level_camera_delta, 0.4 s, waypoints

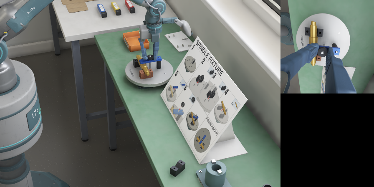R 53 1122 1693, -1 100 0, 99 1 11, 25. Base. Camera 1235, 0 62 79, 100 0 0

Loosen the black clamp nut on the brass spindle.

R499500502500476499475 B500501500
